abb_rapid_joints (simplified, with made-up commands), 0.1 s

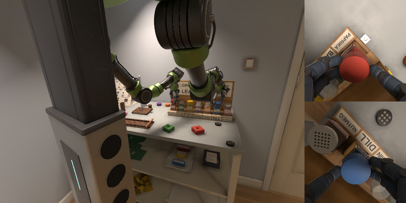R joints -9 44 59 -22 -69 -145, 769 -150 117, 0 0 -100, -91 41 0, 44, tips 0 -31 146, 12 31 147, -12 30 147. L joints -11 33 78 -37 -92 -120, 681 169 117, 0 0 -100, 56 83 0, 45, tips 0 31 145, 12 -30 147, -12 -30 147. Torso joints 629. Base. Camera -277 -403 478, 73 61 -31, 63 -78 -6
T_ROB_R: MoveAbsJ [-9.2,43.7,58.7,-22.4,-68.9,-144.6], v10, fine, tool0;
T_ROB_R: g_MoveTo 43.9;
T_ROB_R: Set_thumb [0.0,-30.7,146.0];
T_ROB_R: Set_index [11.5,30.6,146.9];
T_ROB_R: Set_middle [-11.5,30.1,146.9];
T_ROB_L: MoveAbsJ [-11.2,32.7,78.2,-36.5,-92.1,-120.4], v10, fine, tool0;
T_ROB_L: g_MoveTo 44.5;
T_ROB_L: Set_thumb [0.0,31.4,145.4];
T_ROB_L: Set_index [11.5,-30.2,146.9];
T_ROB_L: Set_middle [-11.5,-30.3,146.7];
Set_torso [628.9];
Set_base [0.0,0.0,0.0];

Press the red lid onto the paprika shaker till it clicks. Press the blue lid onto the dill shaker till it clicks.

T_ROB_R: MoveAbsJ [-9.1,43.7,58.5,-22.4,-68.6,-144.5], v10, fine, tool0;
T_ROB_R: g_MoveTo 25.7;
T_ROB_R: Set_thumb [0.0,-27.2,146.0];
T_ROB_R: Set_index [11.5,24.6,146.9];
T_ROB_R: Set_middle [-11.5,24.1,146.9];
T_ROB_L: MoveAbsJ [-11.2,32.6,78.1,-36.5,-91.9,-120.3], v10, fine, tool0;
T_ROB_L: g_MoveTo 26.1;
T_ROB_L: Set_thumb [0.0,26.3,145.5];
T_ROB_L: Set_index [11.5,-26.7,146.9];
T_ROB_L: Set_middle [-11.5,-25.3,146.7];
Set_base [0.1,0.0,0.0];
